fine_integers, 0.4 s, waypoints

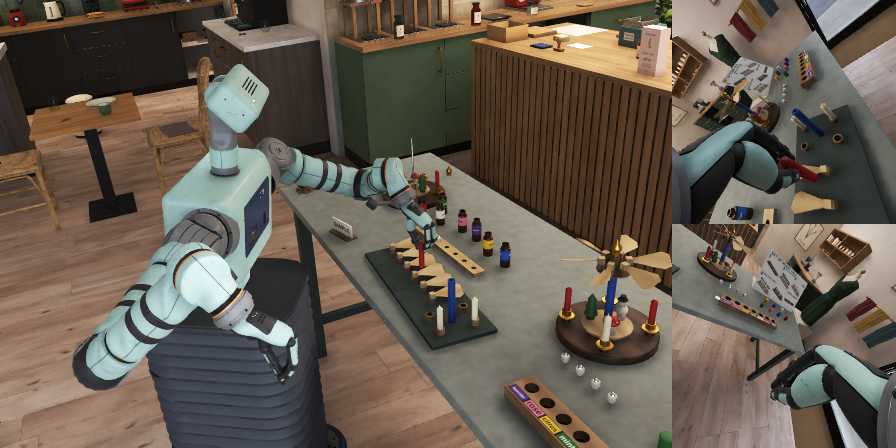R 320 -545 311, 0 1 -100, 100 -8 0, 0, tips 12 36 104, 18 44 105, 3 41 105. L 483 101 164, 1 -1 -100, -88 47 -1, 5, tips 12 -29 104, 17 -50 106, 3 -44 105. Base. Camera 602 -1241 928, -21 87 -45, 98 19 -10
32014,-54537,31096,-23093,-21241,-66,0,1249,3625,10411,1790,4426,10499,321,4125,10518,48275,10108,16399,-16228,26887,-219,494,1201,-2925,10401,1724,-4970,10582,331,-4388,10451,0,0,0

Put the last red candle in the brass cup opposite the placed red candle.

32030,-54557,31087,-23100,-21242,-47,0,1271,3995,10280,1761,4190,10410,339,3997,10447,45023,24071,18279,-19222,24836,-20,0,1483,-4172,10008,1664,-3821,10171,342,-4292,10413,-2,-4,-2
